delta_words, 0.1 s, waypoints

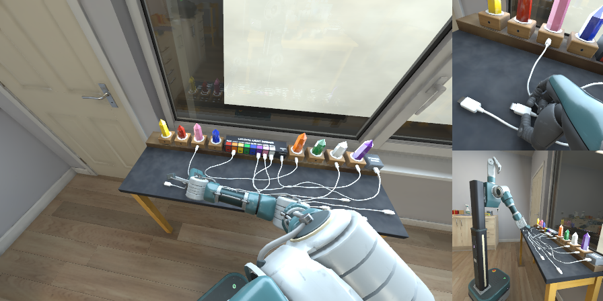R -184 694 410, -43 90 8, 17 -1 99, 5, tips 18 32 107, 18 60 108, 7 45 62, -10 43 56, -22 41 51. Base. Head -35 48. Camera 695, 0 75 67, 100 0 0

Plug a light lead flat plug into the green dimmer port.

R left 6 down 1 close 5t500507497i501492497m500499501r500500500l500500500 B500500500 E501499
